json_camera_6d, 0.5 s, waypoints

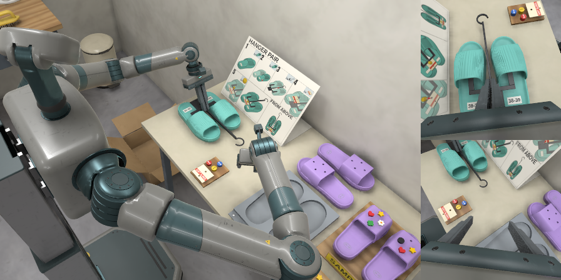R 162 93 1288, 3 24 97, 100 7 -5, 104. L -23 -147 1605, 23 83 50, -80 46 -40, 5. Base. Camera 1187, 1 -64 -77
{"right": {"position": [0.162, 0.093, 1.288], "rotation": [0.078, -0.968, 0.239, 0.996, 0.069, -0.049], "gripper": 0.104}, "left": {"position": [-0.023, -0.147, 1.605], "rotation": [0.560, 0.309, -0.769, -0.796, 0.459, -0.395], "gripper": 0.005}, "base": [0.000, 0.000, 0.000]}

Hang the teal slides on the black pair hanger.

{"right": {"position": [0.163, 0.093, 1.288], "rotation": [0.079, -0.968, 0.239, 0.996, 0.069, -0.049], "gripper": 0.104}, "left": {"position": [-0.021, -0.144, 1.605], "rotation": [0.559, 0.307, -0.770, -0.796, 0.459, -0.395], "gripper": 0.020}, "base": [0.000, 0.000, 0.000]}
